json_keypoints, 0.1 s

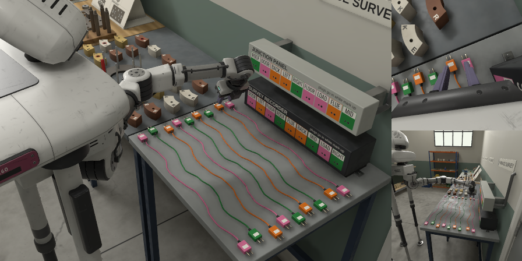R 902 176 47, 16 48 -86, 95 -31 0, 35. Base. Camera -122 -757 941, 54 58 -60, 73 -68 0
{"arm": {"points": [882.7, 119.0, 150.2, 876.1, 185.0, 46.5, 927.9, 167.9, 46.7]}, "base": [0.0, 0.0, 0.000]}

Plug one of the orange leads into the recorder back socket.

{"arm": {"points": [879.5, 126.3, 147.2, 864.3, 190.8, 43.5, 917.9, 180.7, 43.7]}}
